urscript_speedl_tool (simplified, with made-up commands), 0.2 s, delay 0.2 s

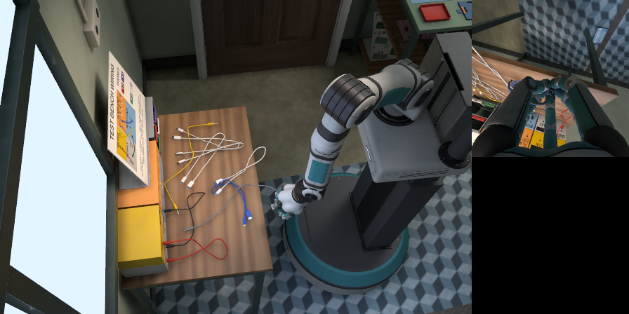R 150 1497 655, -33 93 14, -57 -8 -82, 6, tips 0 -10 146, 11 -4 146, 7 10 146, -6 9 146, -9 -3 146. Base. Camera 2360, 0 87 50, 100 0 0

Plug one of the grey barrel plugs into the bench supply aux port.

speedl(in_tool([-0.035, 0.050, -0.215, 0.00, 0.52, 1.43]), a=5)
rq_move(255)
set_thumb([0.000, 0.000, 0.000])
set_index([0.000, -0.009, 0.004])
set_middle([-0.001, 0.004, 0.008])
set_ring([0.006, -0.004, -0.003])
set_little([0.009, 0.004, -0.004])
set_base([0.000, 0.000, 0.00])
